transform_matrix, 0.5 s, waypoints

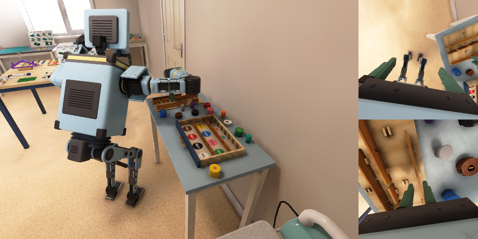R 370 -360 65, 1 -1 -100, -80 -60 0, 24. L 366 16 303, 0 0 -100, 0 -100 0, 110. Base. Camera -846 -826 720, 80 27 -54, 31 -95 -2
right matrix: 0.598 -0.802 0.006 0.370 -0.802 -0.598 -0.009 -0.360 0.010 0.001 -1.000 0.065; gripper: 0.024
left matrix: 1.000 0.000 0.000 0.366 0.000 -1.000 0.000 0.016 0.000 0.000 -1.000 0.303; gripper: 0.110
base: 0.000 0.000 0.000

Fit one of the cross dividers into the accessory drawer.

right matrix: 0.599 -0.800 0.006 0.368 -0.801 -0.599 0.001 -0.361 0.003 -0.005 -1.000 0.022
